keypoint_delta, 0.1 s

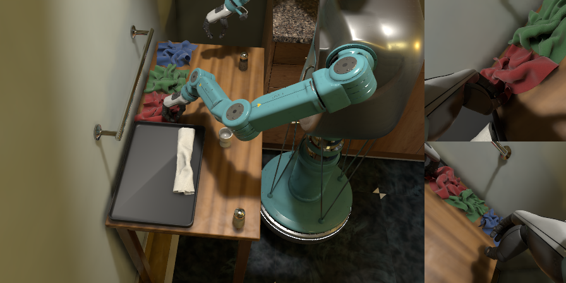R 14 964 1237, 0 100 0, -100 0 9, 24, tips 15 27 124, 21 66 125, 4 66 125. L -139 1085 906, -1 99 -14, 100 0 -9, 0, tips 15 -45 121, 20 -57 124, 4 -54 123. Base. Camera 1107, 0 81 59, 100 0 0

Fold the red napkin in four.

R500500500496500501505500500t500500500i500500500m500500500 L509478501500500500500500500t501493498i500508498m500501500 B500500500
